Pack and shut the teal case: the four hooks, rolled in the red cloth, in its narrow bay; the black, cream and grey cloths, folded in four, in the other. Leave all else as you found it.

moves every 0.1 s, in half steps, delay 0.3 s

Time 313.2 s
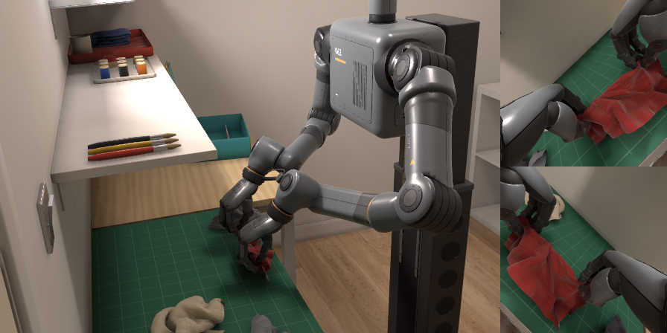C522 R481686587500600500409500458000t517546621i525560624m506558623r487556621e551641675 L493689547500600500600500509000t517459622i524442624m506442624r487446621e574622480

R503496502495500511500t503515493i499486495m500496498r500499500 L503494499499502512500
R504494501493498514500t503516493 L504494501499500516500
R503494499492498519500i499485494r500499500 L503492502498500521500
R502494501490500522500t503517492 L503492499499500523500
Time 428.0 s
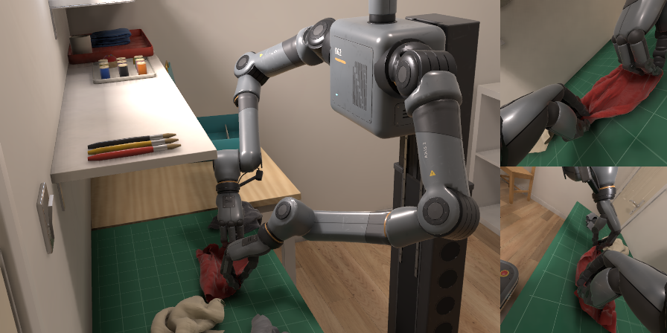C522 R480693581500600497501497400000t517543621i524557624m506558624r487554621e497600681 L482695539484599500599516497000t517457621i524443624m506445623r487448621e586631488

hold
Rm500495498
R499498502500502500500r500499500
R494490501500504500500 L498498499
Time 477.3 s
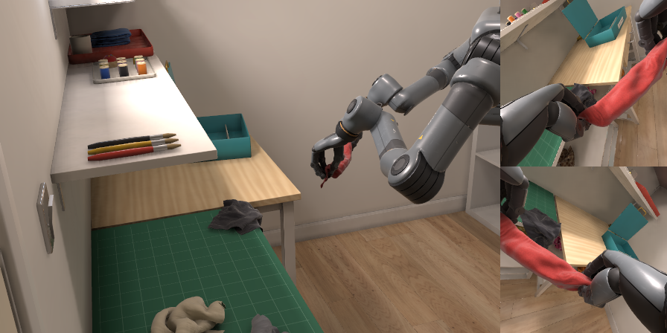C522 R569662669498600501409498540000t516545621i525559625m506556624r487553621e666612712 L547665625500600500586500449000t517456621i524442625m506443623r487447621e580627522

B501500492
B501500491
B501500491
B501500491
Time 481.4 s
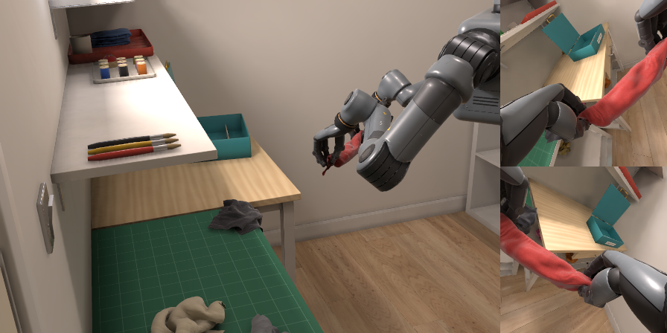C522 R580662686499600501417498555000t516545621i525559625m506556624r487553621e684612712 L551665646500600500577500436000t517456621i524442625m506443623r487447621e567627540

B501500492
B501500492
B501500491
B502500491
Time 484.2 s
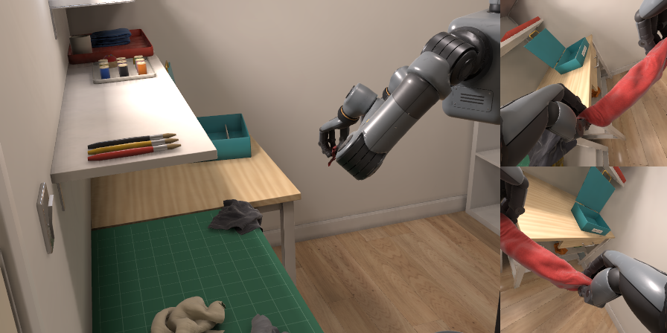C522 R592662699499600501426498567000t516545621i525559625m506556624r487553621e699612710 L558665664500600500566500425000t517456621i524442625m506443623r487447621e557627556

B501500499
B501500498
B500500497
B500500496
B501500496
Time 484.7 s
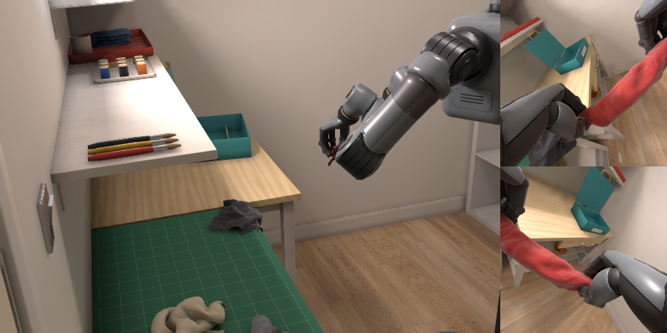C522 R592662699499600501426498567000t516545621i525559625m506556624r487553621e699612710 L558665664500600500566500425000t517456621i524442625m506443623r487447621e557627557

B501500495
B501500495
B501500494
B501500494
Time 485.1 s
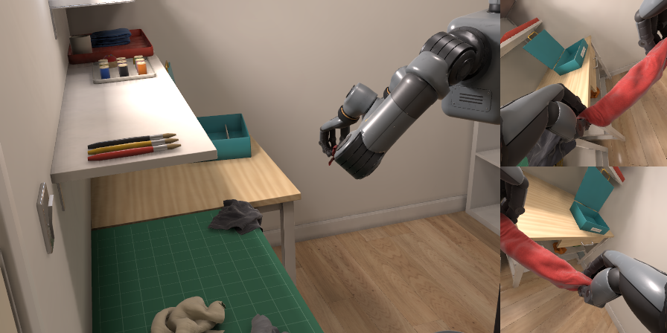C522 R593662700499600501426498568000t516545621i525559625m506556624r487553621e700612710 L558665665500600500565500424000t517456621i524442625m506443623r487447621e557627558

B500500493
B501500493
B501500493
B501500493
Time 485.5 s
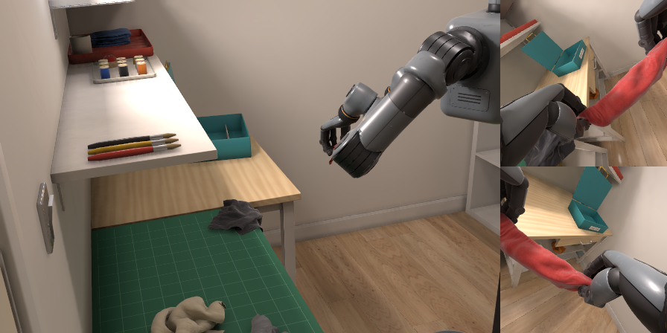C522 R595662701499600501428498569000t516545621i525559625m506556624r487553621e702612709 L559665667500600500564500423000t517456621i524442625m506443623r487447621e556627560

B501500492
B501500491
B501500491
B501500492
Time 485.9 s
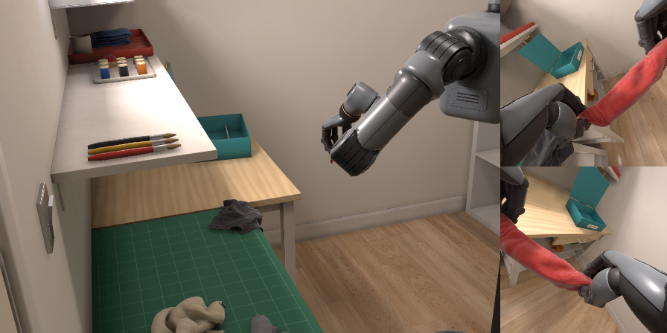C522 R597662703499600501429498570000t516545621i525559625m506556624r487553621e704612709 L561665670500600500562500422000t517456621i524442625m506443623r487447621e555627562

B502500492
B502500491
B501500491
B501500491
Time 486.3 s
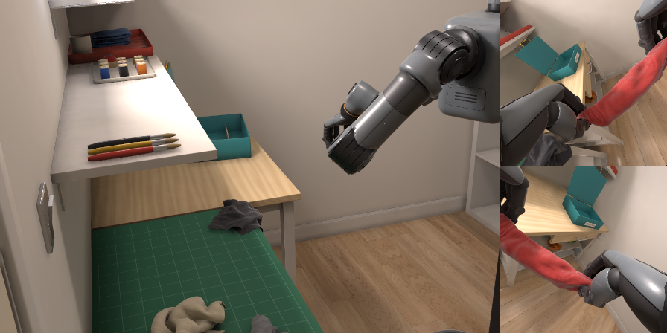C522 R599662705499600501431498572000t516545621i525559625m506556624r487553621e706612708 L562665673500600500560500420000t517456621i524442625m506443623r487447621e554627565

B501500491
B501500491
B501500492
B502500492
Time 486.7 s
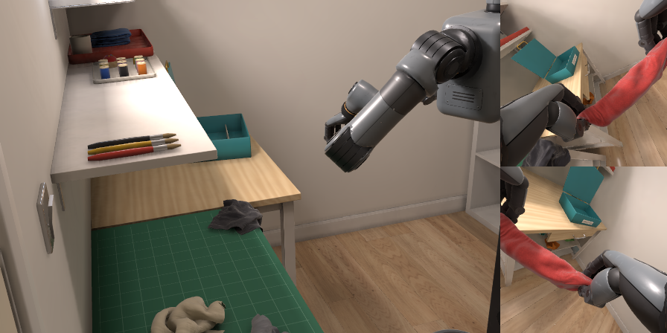C522 R602662707499600501433498574000t516545621i525559625m506556624r487553621e709612707 L564665676500600500558500419000t517456621i524442625m506443623r487447621e552627569

B502500492
B501500492
B501500493
B501500493
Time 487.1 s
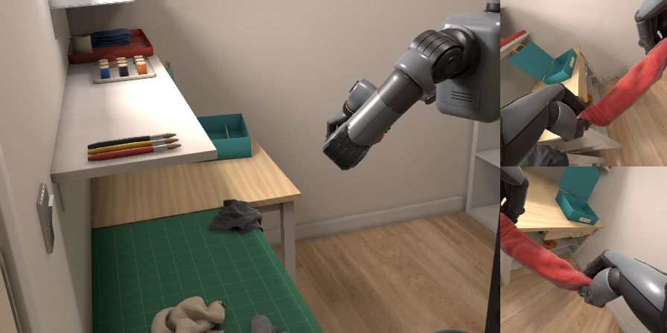C522 R604662709499600501435498576000t516545621i525559625m506556624r487553621e711612706 L566665679500600500556500417000t517456621i524442625m506443623r487447621e551627572

B501500493
B501500493
B501500494
B501500495
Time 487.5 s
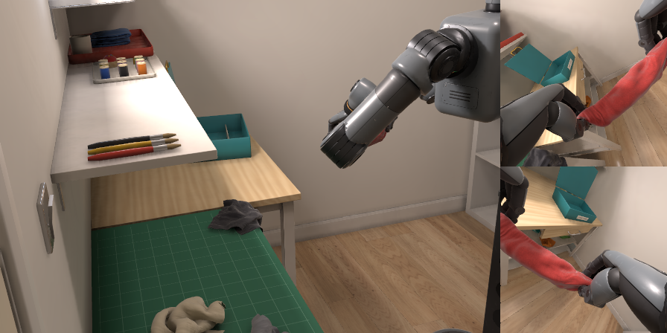C522 R607662710499600501437498577000t516545621i525559625m506556624r487553621e714612705 L567665681500600500554500416000t517456621i524442625m506443623r487447621e551627575

B501500495
B500500496
B500500496
B500500497
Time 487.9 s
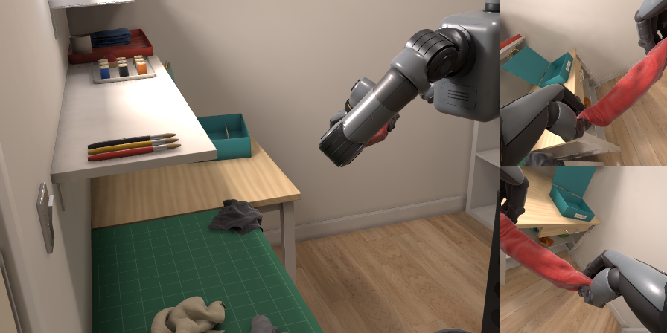C522 R609662712499600501438498579000t516545621i525559625m506556624r487553621e715612704 L569665683500600500552500415000t517456621i524442625m506443623r487447621e550627577

B501500497
hold
hold
hold
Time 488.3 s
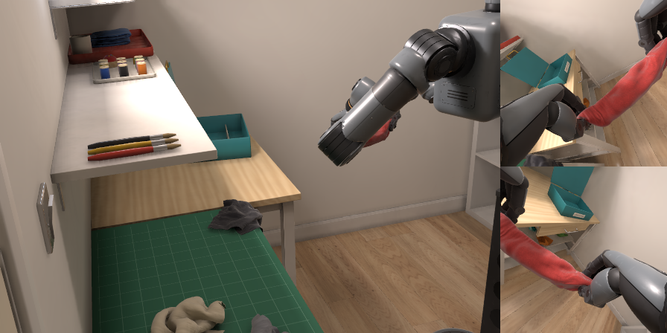C522 R610662712499600501439498579000t516545621i525559625m506556624r487553621e717612704 L570665684500600500551500414000t517456621i524442625m506443623r487447621e550627579

B500500500
hold
B500500499
B500500498
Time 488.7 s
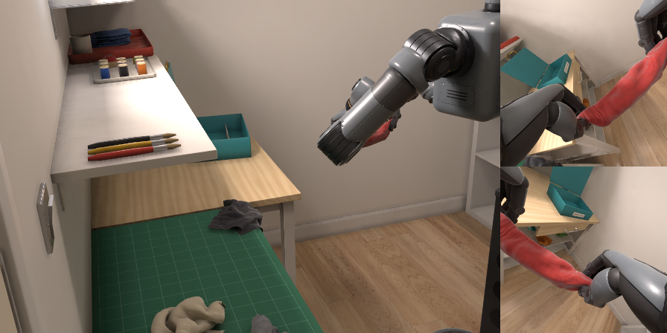C522 R610662713499600501439498580000t516545621i525559625m506556624r487553621e717612704 L570665685500600500551500414000t517456621i524442625m506443623r487447621e549627579

B500500497
B501500496
B501500495
B501500495
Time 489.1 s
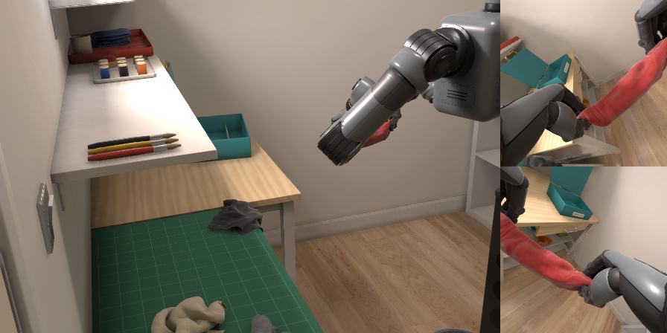C522 R610662713499600501440498580000t516545621i525559625m506556624r487553621e717612704 L570665685500600500551500414000t517456621i524442625m506443623r487447621e549627579

B500500495
B500500495
B501500494
B501500493
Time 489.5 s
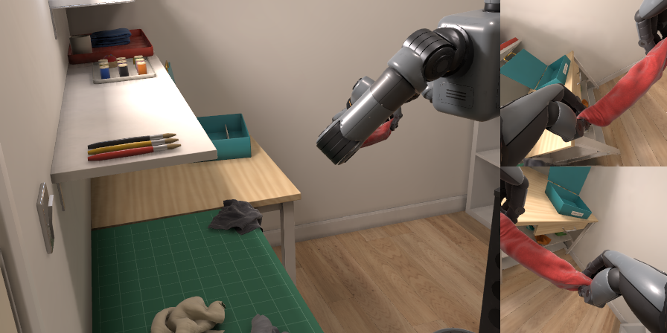C522 R612662714499600501441498580000t516545621i525559625m506556624r487553621e718612703 L571665687500600500550500413000t517456621i524442625m506443623r487447621e549627581

B501500493
B501500493
B501500493
B501500492
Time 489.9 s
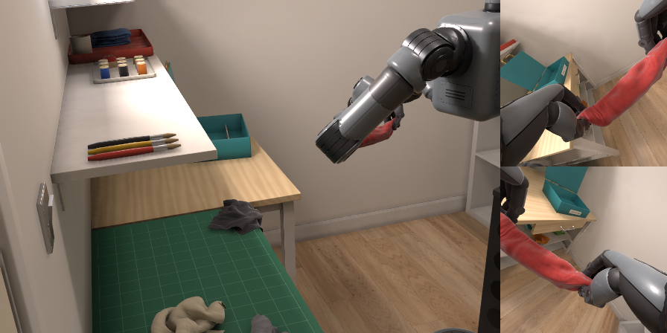C522 R614662714499600501442498581000t516545621i525559625m506556624r487553621e720612702 L572665688500600500548500412000t517456621i524442625m506444623r487447621e548627583

B501500492
Lt503483493 B502500492
B502500491
B501500491
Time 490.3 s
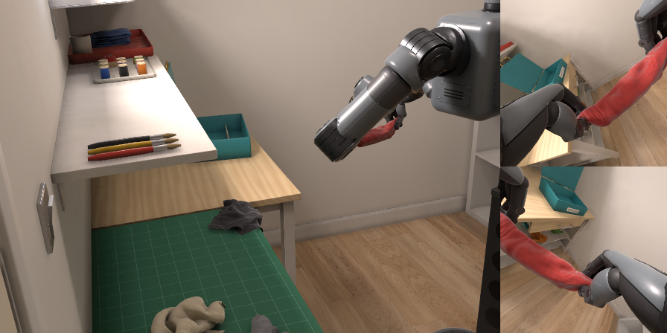C522 R616662716499600501444498583000t516545621i525559625m506556624r487553621e722612701 L574665690500600500546500411000t517456621i524442625m506444623r487447621e548627586

Lt503483492m500505498r500501500 B501500491
Li499516494 B501500492
B501500491
B501500491
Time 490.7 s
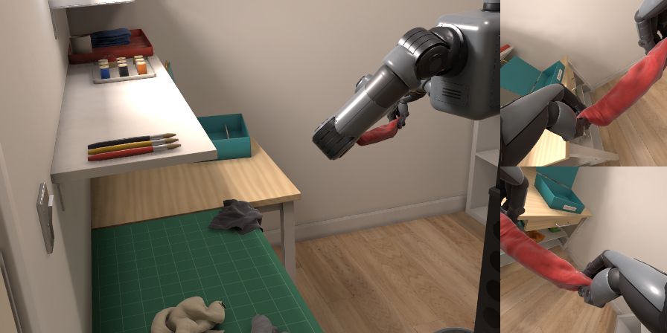C522 R619662718499600501446498584000t516545621i525559625m506556624r487553621e724612700 L576665693500600500544500410000t517455621i524442625m506443623r487447621e547627590

B502500491
B502500492
Lt503482492 B501500492
B501500492
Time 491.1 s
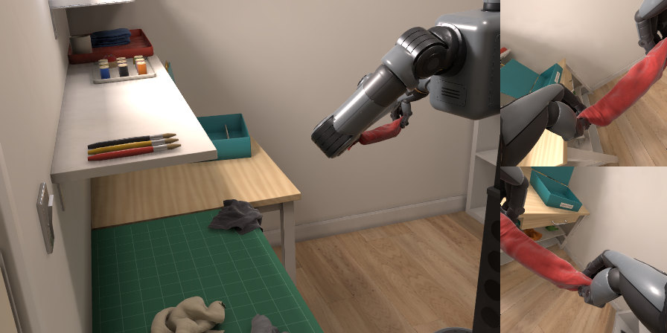C522 R622662719499600502448498586000t516545621i525559625m506556624r487553621e727612698 L579665696500600500541500409000t517455621i524442625m506443623r487448621e547627593

B501500492
Li499517493 B501500492
Lm500506498r500501500 B501500492
B501500493
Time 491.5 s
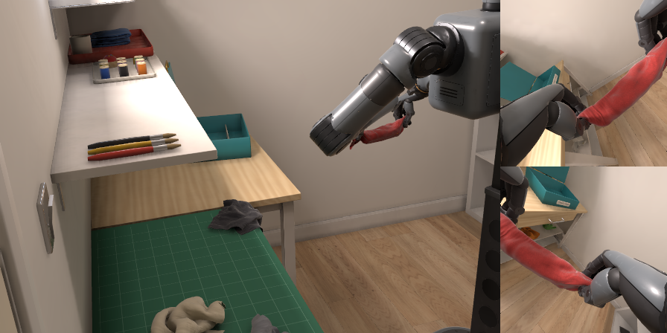C522 R624662720499600501451498587000t516545621i525559625m506556624r487553621e729612697 L581665698500600500539500408000t517455621i524442625m506443623r487448621e546627596

B501500494
B501500494
B501500494
B501500495
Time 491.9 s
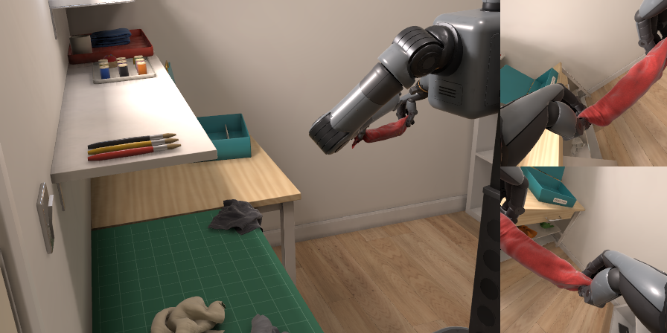C522 R627662721499600502453498588000t516545621i525559625m506556624r487553621e731612696 L583665701500600500537500407000t517455621i524442625m506443624r487448621e546627599

B501500496
B500500496
B500500497
B500500497
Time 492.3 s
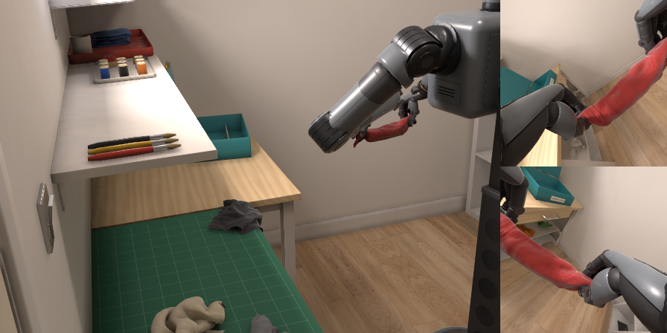C522 R629662722499600502454498589000t516545621i525559625m506556624r487553621e733612695 L584665702500600500535500406000t517455621i524442625m506443624r487448621e546627602

hold
B501500499
hold
hold
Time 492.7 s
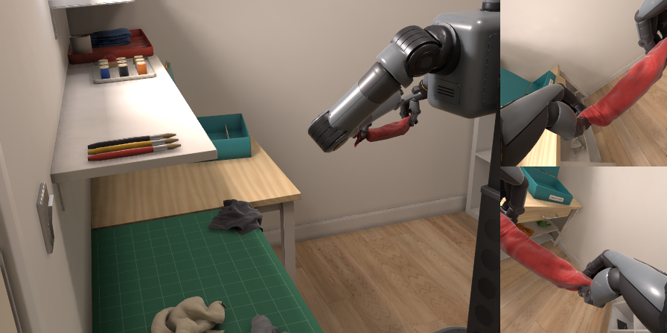C522 R630662723499600502455498589000t516545621i525559625m506556624r487553621e733612694 L585665703500600500534500406000t517455621i524442625m506443624r487448621e546627603

B500500499
hold
B500500498
B500500497
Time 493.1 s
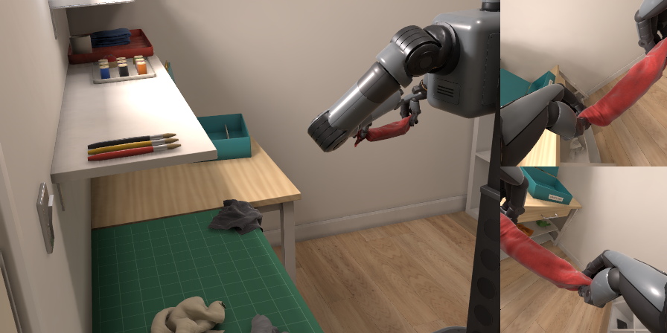C522 R630662723499600502455498589000t516545621i525559625m506556624r487553621e734612694 L585665703500600500534500406000t517455621i524442625m506443624r487448621e546627603

B500500495
B501500495
B501500494
B501500494
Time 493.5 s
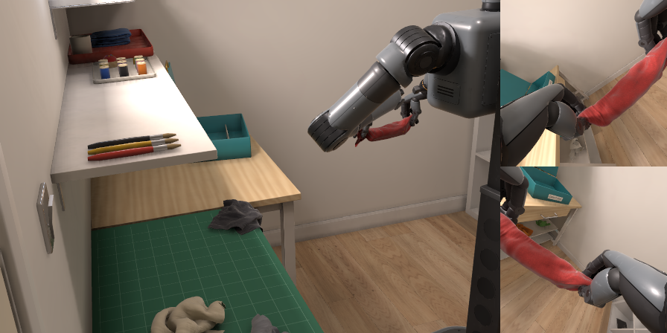C522 R631662723499600502456498590000t516545621i525559625m506556624r487553621e734612694 L586665704500600500534500406000t517455621i524442625m506443624r487448621e546627604

B501500493
B501500493
B501500492
B501500492
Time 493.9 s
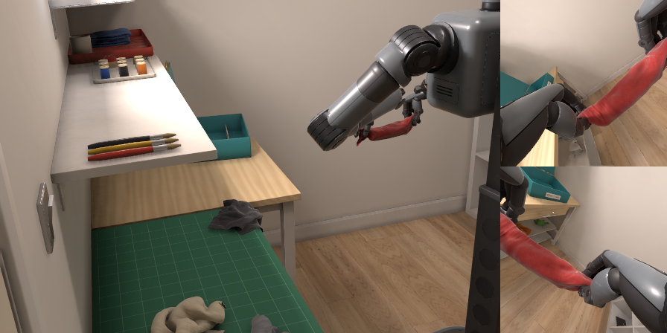C522 R633662724499600502457498590000t516545621i525559625m506556624r487553621e735612693 L588665705500600500532500405000t517455621i524442625m506443624r487448621e546627606

B501500492
B501500492
B501500492
B502500491
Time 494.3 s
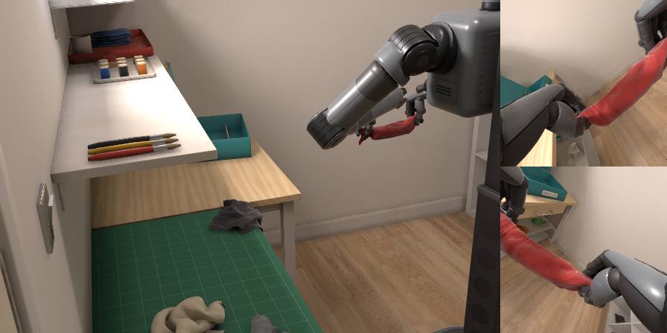C522 R636662725499600502459498591000t516545621i525559625m506556624r487553621e737612691 L590665707500600500530500405000t517455621i524442625m506443624r487448621e546627609

B502500491
B501500491
B501500492
B501500492
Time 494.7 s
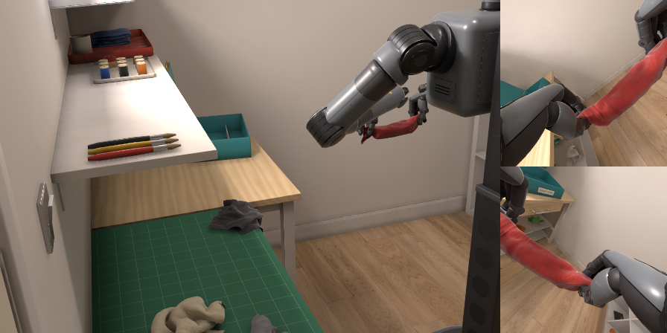C522 R638662726499600502462498592000t516545621i525559625m506556624r487553621e739612690 L592665709500600500527500404000t517455621i524442625m506443624r487449621e546627612

B501500492
B501500492
B501500493
B501500494
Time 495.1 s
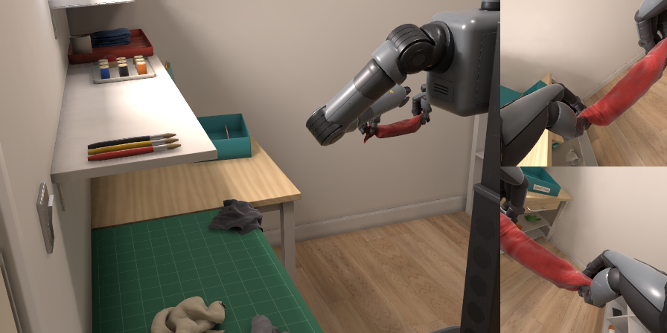C522 R642662727499600502464498593000t516545621i525559625m506556624r487553621e741612688 L595665711500600500525500403000t517455621i524442625m506443624r487448621e546627616

B501500494
B501500495
B501500495
B501500496
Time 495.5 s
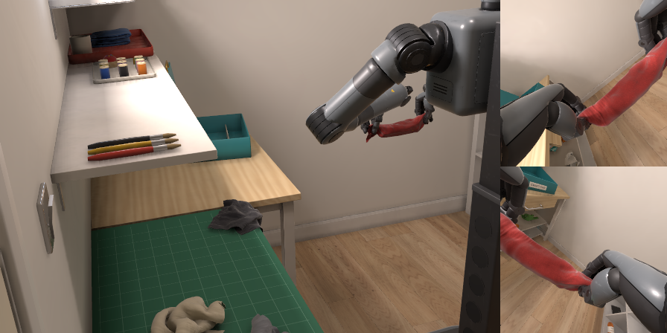C522 R644662727499600502466498594000t516545621i525559625m506556624r487553621e743612686 L597665713500600500523500403000t517455621i524442625m506443624r487448621e546627618

B500500497
B500500498
hold
hold
